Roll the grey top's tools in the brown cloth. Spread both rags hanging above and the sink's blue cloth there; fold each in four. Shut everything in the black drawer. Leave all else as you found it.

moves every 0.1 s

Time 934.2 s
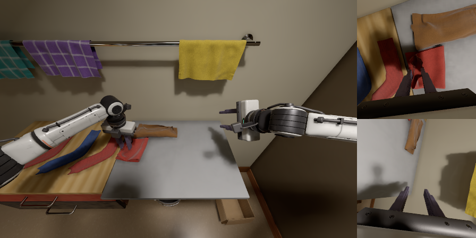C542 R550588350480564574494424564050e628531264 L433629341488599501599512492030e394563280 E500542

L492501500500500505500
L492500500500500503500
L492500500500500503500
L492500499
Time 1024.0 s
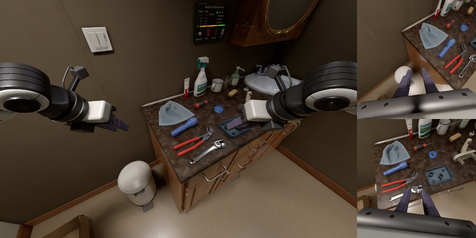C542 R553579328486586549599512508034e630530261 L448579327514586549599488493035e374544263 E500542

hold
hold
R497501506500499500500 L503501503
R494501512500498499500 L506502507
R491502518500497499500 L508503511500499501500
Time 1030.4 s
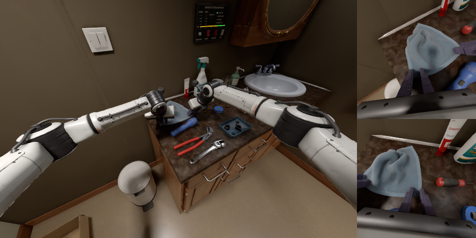C542 R520616394476586544587500549023e574549300 L479616375498587550600499506024e421559296 E500542

R500504501500500500503
R499504501500500500496 L500505500500500501496
R499504500
R498504499499500500490 L501505500499500500490
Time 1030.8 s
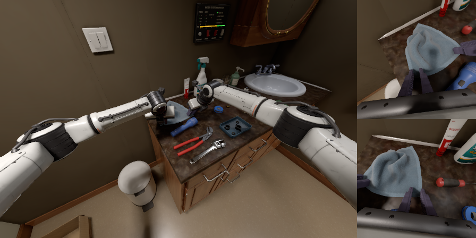C542 R520616394475586544587500549026e574549300 L480616375497586551600500506015e421559296 E500542

R498505499499500499490 L502505500
R498505499500500499491 L502505500499500500495
hold
R499505499499500500500 L502505500499500500497
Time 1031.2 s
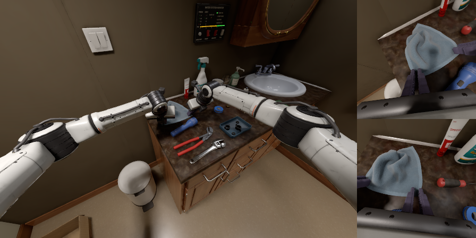C542 R519616394476586545587500549015e573549300 L480616375497586550600499506010e422559296 E500542

R498505499
R498505499499500500495 L502504500
L503504500
R499505499
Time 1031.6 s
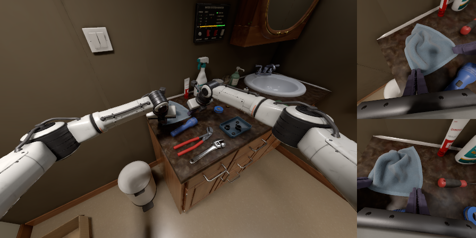C542 R518616394475586544587500548004e573549300 L481616376497586550600499506005e423559297 E500542

R498505499 L502505500
hold
hold
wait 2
R499502500500499500500 L500501500
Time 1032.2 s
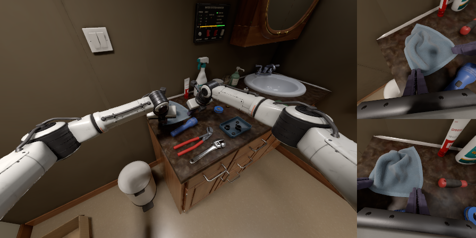C542 R518616394475586544587500548004e573549300 L481616376497586550600499506005e423559297 E500542

R499497501500499501500 L499497500500500500500
R499491502500499502500 L499491501501500499500
R498485503500499502500 L498485502
R498482504501498502500 L498482503501500498500
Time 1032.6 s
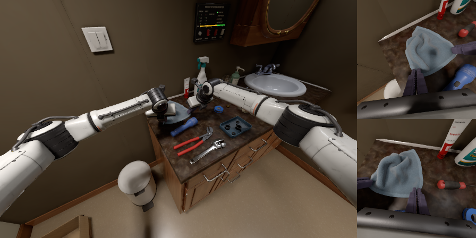C542 R518613394473586544587502550004e574547300 L481613375498586551600499506005e422557296 E500542

R498481504501498502500 L498481503501500498500
R499481504501499503500 L497481502502500499500
R499480505501499503500 L497480503502500499500
R498480505502499503500 L497480504503499499500
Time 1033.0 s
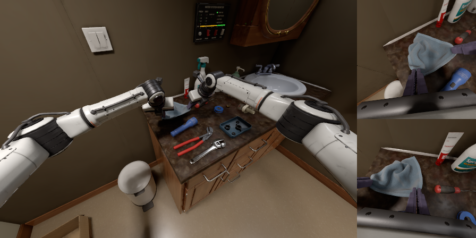C542 R517604396469584545585504552004e574545300 L480604377500585553600496506005e419554297 E500542

R497481505503499503500 L498481504503499499500
R498481505503499503500 L498481504504499499500
R499480505503499503500 L497480504504499499500e494491500
R498480504503499503500 L497480504504499499500e494490500
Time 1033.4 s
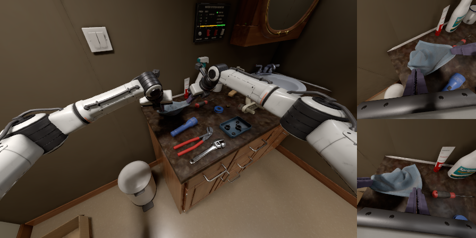C542 R516596398465581547585506553004e576542300 L479596378501582557600494507005e417551297 E500542

R497480504503499503500 L497481504504499499500
R498481505503499503500 L498481504504499499500
R498481505503499504500 L497480504503498499500
R498480505503499504500e504491500 L497480505503499499500
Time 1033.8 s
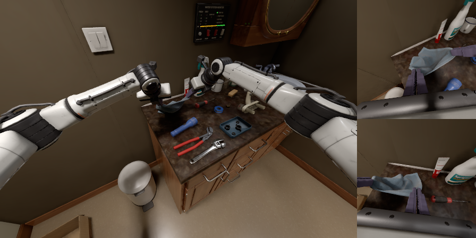C542 R515588400461577551584507554004e578540300 L478587380501578562599492509005e416548297 E500542

R498480505503499503500e503491499 L497480504504499499500
R498480504503499503500 L497481504504499500500
R498480503503499503500 L498480504504499500500
R499481503503499502500 L499481503503499500500
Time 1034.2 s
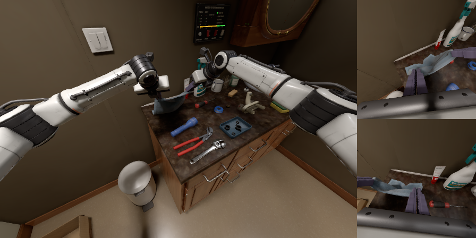C542 R514578402456572554582508556004e579538300 L476578382501574567599490510005e415546297 E500542

R499480503502499502500 L498480502503499500500
R499480502502499502500 L499480502503499500500
R498480501502499502500 L499480502503499500500
R499480501502500502500 L499480502503499500500
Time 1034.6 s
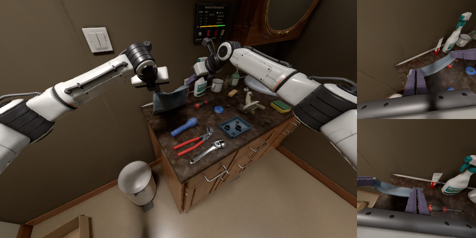C542 R514569403453569555581509557004e579535300 L476569383500571570599490511005e415542297 E500542

R499480502502500502500 L499480502503499500500
R499480502502499502500 L500480502503500500500
R499480501502499501500 L499480502503500501500e500487501
R499480501503500501500e502492499 L499480501502499501500
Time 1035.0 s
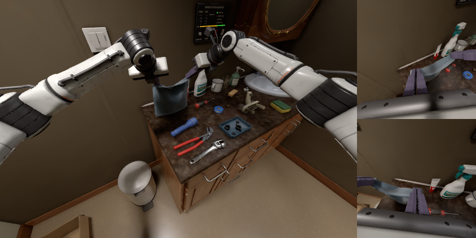C542 R513559404451566557581509558004e579532300 L475559384499568573599490511005e415538298 E500542

R499480502503500502500e502491499 L498479501502499500500
R500479502502499502500e500490499 L499480502503499500500
R499480501502499502500 L499481502503499500500
R499480501502500502500 L499479502503500500500
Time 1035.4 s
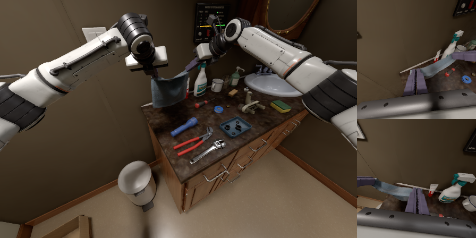C542 R513551404449562559580509559004e579528299 L475551385497565576599490512005e416533298 E500542

R500481502502500502500 L499480502503500500500
R499481502502499501500 L499482502502499500500
R498484501502499501500 L500484501502499501500
R499487501502500501500 L500487501502499501500
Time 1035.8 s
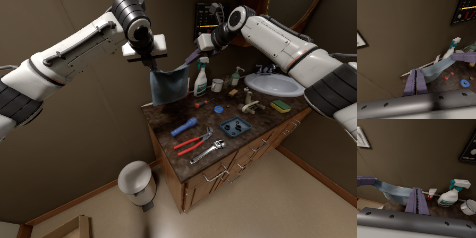C542 R513543405448560561580509560004e578525299 L474543385497563578599489513005e417530298 E500542

R500490501 L500490501502500500500
R500494500501500501500 L499494501
L499498500
hold
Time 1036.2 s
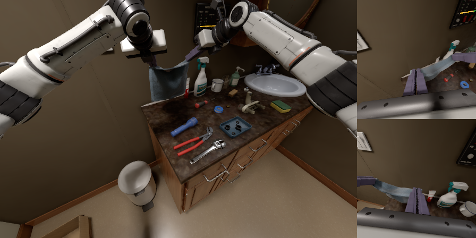C542 R512540405447558562580509560004e579525299 L474540386497561579599490512005e417529298 E500542

hold
hold
hold
hold
